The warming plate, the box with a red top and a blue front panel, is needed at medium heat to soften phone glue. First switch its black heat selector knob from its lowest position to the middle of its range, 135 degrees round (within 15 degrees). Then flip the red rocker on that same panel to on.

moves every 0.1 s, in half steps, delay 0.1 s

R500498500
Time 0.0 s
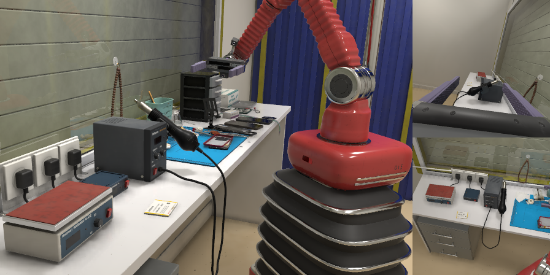C515 R504536605462507408407496538128

R502496493502502499500
R505494485503504497492
R509490468508510493500
R514484448512516489492
R518480429515520487500
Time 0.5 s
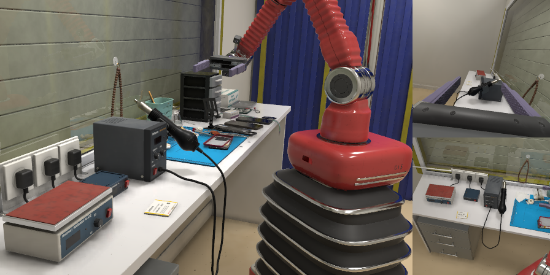C515 R506534598456513411410498544112

R516484417518520487500
R513486409521518490491
R511490400522516492500
R507494396520512493491
R502500392518508493500
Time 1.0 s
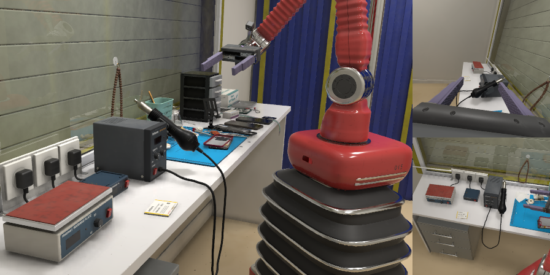C515 R509532574445532423418497557095

R497502394515506493491
R495506393512504492500
R492508396512502492491
R489510396511502491500
R486514396508502491492
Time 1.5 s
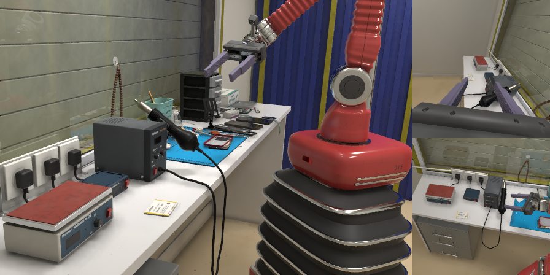C515 R508534545445545430420496560077

R483516395506504489500
R478520395506506489491
R475522395506506489500
R473526396507508486491
R470528396508512488500
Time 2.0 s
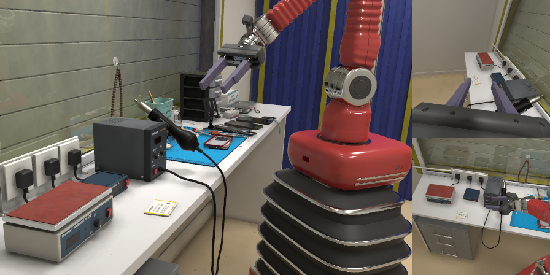C515 R504540520447555436423500564056

R468528396506514489491
R467532398506516489500
R464534401508520491491
R462534401508522491500
R460536402508524491492
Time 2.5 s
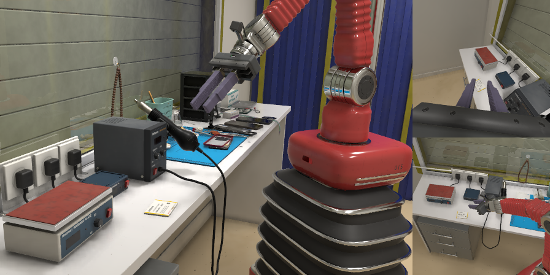C515 R495550492443566451436502577034

R461534409508526493500
R461532415506526495500
R456534413505528496500
R454540413503532497500
R452542412502536499500
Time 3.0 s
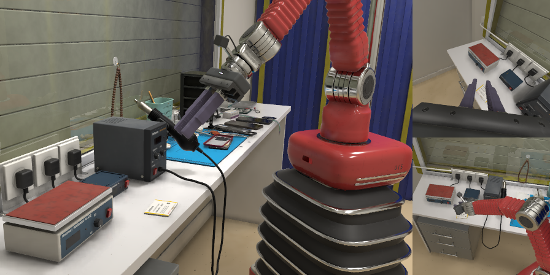C515 R485561469437572471458500591027

R452544414502538499500
R453546419501538502500
R451548423500538503500
R452550430495538504500
R454550434493538504500
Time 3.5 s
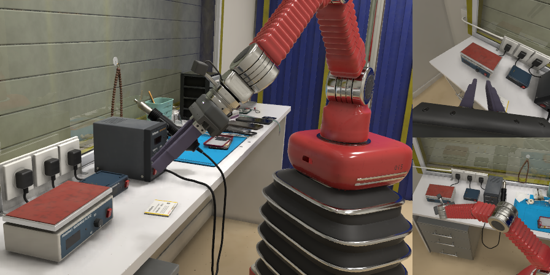C515 R474572449431572493488499599027

R456550443491538505500
R457552450490536504500
R460550463490534504500
R465548478490530504500
R475538487491522505500
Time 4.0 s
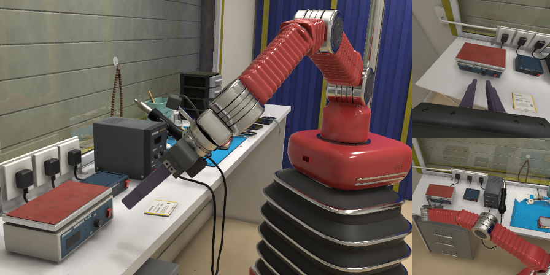C515 R464586437431571511522507597027

R483524493495514504500
R492510497497506503500
hold
hold
hold
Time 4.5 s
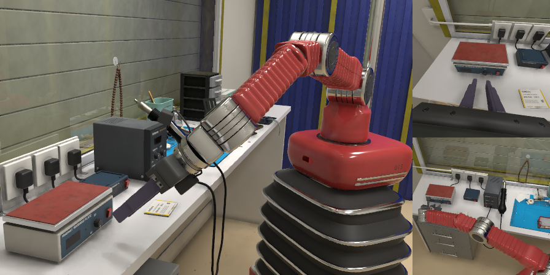C515 R461591435430570515531511595027

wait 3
R498496501
hold
hold
R500496500
hold
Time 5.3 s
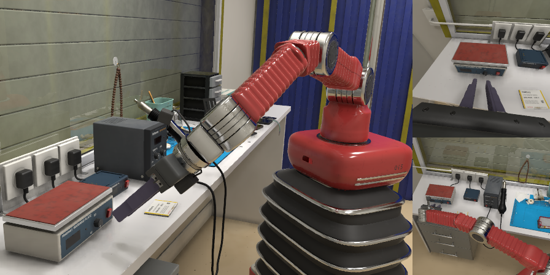C515 R461591435430570514530511595027

R498500501
R492510507502500499500
R484520512504500499500
R473526518506500498500
R465530520507500496500
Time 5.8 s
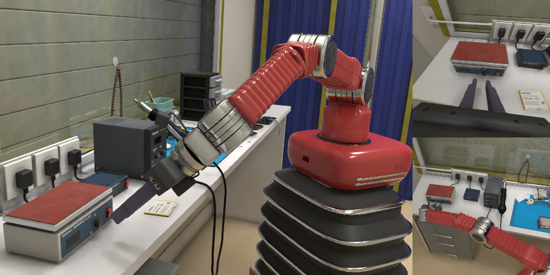C515 R459594437431570516530509595027

R463526519507500499500
R469522513507500499500
R474512510
R478510508503500500500
R485504505503500500500
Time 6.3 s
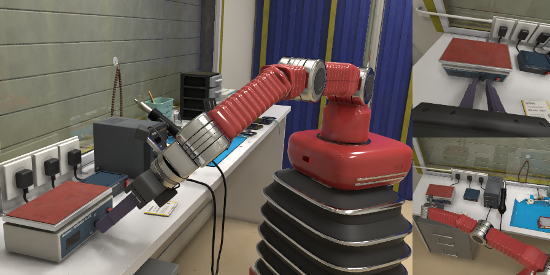C515 R451600441432571520531503595027

R493504504
hold
hold
R500498500500500500486
hold
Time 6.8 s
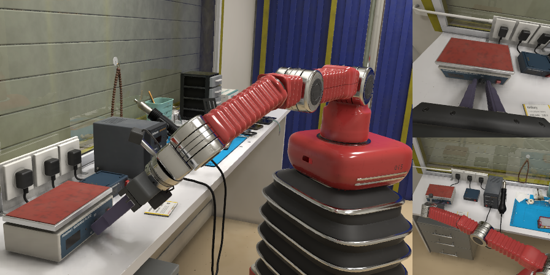C515 R449601441432571521531502595027

hold
hold
hold
hold
hold
R499496498494502502495
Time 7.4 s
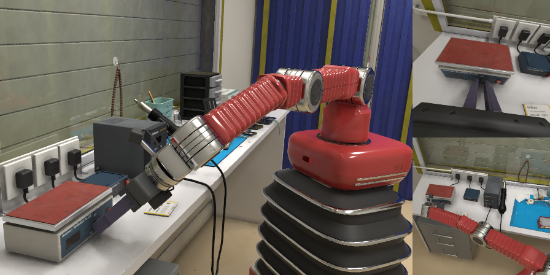C515 R449601441433571521531502595017

R499496498485502505500
R497496497477502507500
R497496497471504509500
R499496498467506510500
R500496497464506510500
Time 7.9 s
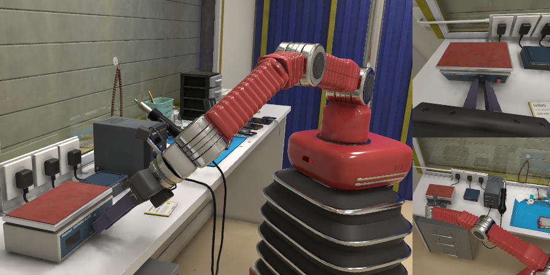C515 R449601441428569508532523592017

R500496497464506507500
R502496499464506507500
R502496499464506507500
R502496499464506507500
R503496500467506505500
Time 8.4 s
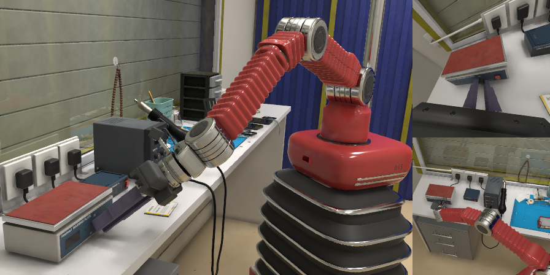C515 R448601440423563490532552579017

R503496500471506504500
R504498502477506501510
R503498503487504501508
hold
hold
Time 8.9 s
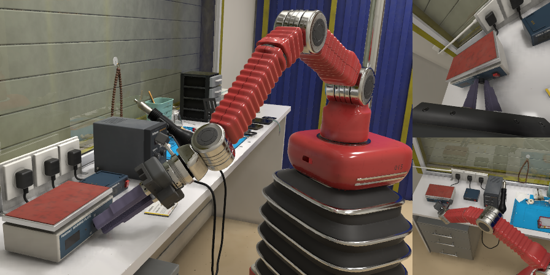C515 R448601440420556480531568566017

hold
R501498502
hold
hold
R498498501510502496500
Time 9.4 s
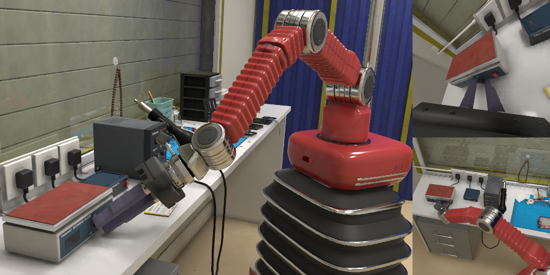C515 R449601440420557481533568566025

R498498501522502494500
R498500501529498493500
R500500503533496492500
R500498503536496490500
R501498502536496490500
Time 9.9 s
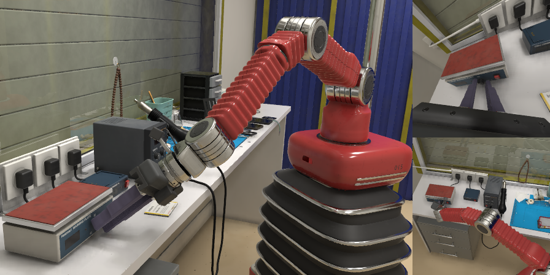C515 R449601441424565496535546581025

R500498503536496490500
R500498503536494490500
R498498501536494490500
R498498501535496491500
R500500503526496493500
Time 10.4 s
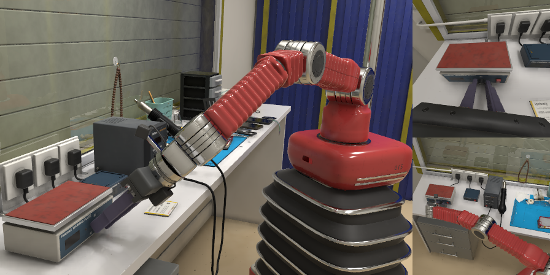C515 R449601441430571513534517592025

R498498501517498496500
R497496500514498498500
R501500502511498498500
R500498503
hold
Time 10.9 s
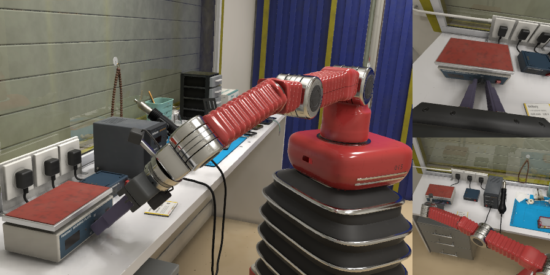C515 R449601441433571521532502595025

R498498501500500500488
hold
hold
hold
hold
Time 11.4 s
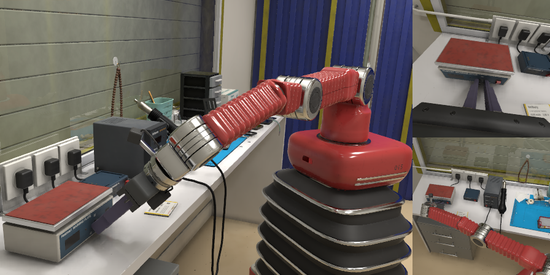C515 R449601441433571521532502595017

hold
R501498502501500502494
R499496498498502501500
R500496500491502502500
R500496500487502503500
R500496500484502506500
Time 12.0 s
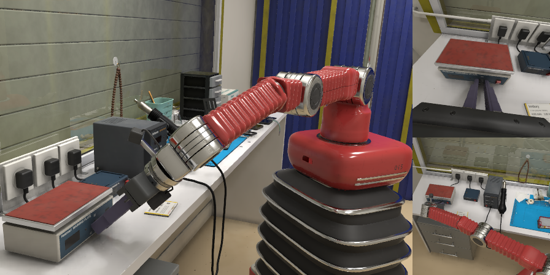C515 R449601441432571519533507594017

R500496500477504507500
R500496500470504508500
R500496500465506509500
R502496499465508509500
R503496500465508509500
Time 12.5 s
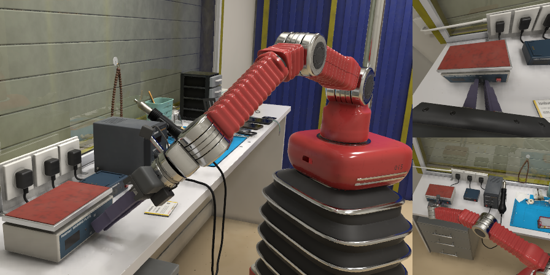C515 R448601441427568504533531589017

R503496500465508509500
R503496500466508506500
R503496500466506506500
R504498502468506506500
R504498502474506504510
